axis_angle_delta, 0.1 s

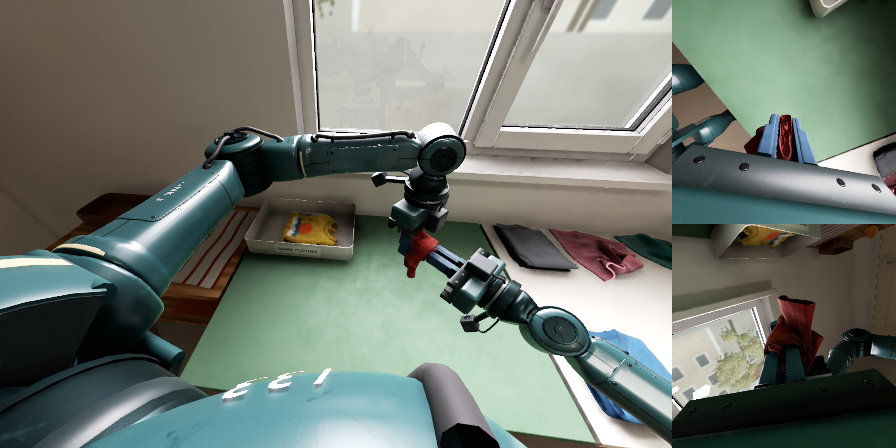R 447 -18 296, 47 88 0, -88 47 -1, 7. L 457 12 278, 0 0 -100, 89 -45 0, 16. Base. Head 22 42. Camera 107 31 625, 69 28 -67, 38 -93 0

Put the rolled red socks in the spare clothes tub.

right position: -0.2 -0.3 0.0; rotation: -0.82 -0.55 -0.18 0.1; gripper: 0.9
left position: 0.0 -0.1 0.0; gripper: 1.3
base: 0.0 0.0 0.0
head: -0.1 0.0
